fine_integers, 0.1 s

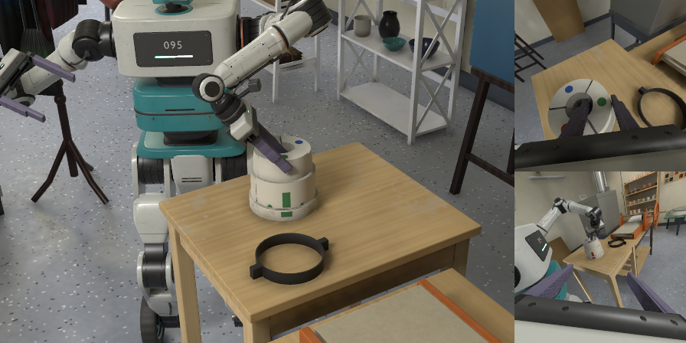R 294 -285 259, 28 90 -34, 82 -41 -41, 128. L 450 286 148, -5 65 -76, 100 8 1, 52. Base. Camera 1978 292 998, -87 -4 -50, -2 100 -4
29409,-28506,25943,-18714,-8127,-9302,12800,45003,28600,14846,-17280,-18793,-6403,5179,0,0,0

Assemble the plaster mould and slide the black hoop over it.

29376,-28528,25955,-18708,-8123,-9306,12800,44904,28616,14644,-17276,-18781,-6428,6379,8,-3,-1
